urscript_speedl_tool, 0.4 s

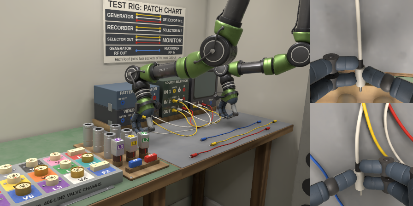R 357 373 1385, -3 99 11, -43 -11 89, 4, tips 0 -14 126, 12 6 130, -12 8 129. L -42 373 1105, -8 100 3, 61 7 -79, 4, tips 0 10 126, 12 -12 129, -12 -12 130. Base. Camera 413, 1 21 98, 100 -3 0

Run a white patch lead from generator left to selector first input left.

speedl(in_tool([0.079, -0.043, -0.099, -0.39, 0.29, -1.06]), a=5) # right
rq_move(255) # right
set_thumb([0.000, 0.000, 0.000]) # right
set_index([0.000, 0.000, 0.000]) # right
set_middle([0.000, 0.000, 0.000]) # right
speedl(in_tool([0.049, -0.019, -0.079, 0.18, 0.18, 0.92]), a=5) # left
rq_move(255) # left
set_thumb([0.000, 0.000, 0.000]) # left
set_index([0.000, 0.000, 0.000]) # left
set_middle([0.000, 0.000, 0.000]) # left
set_base([0.000, 0.000, 0.000])
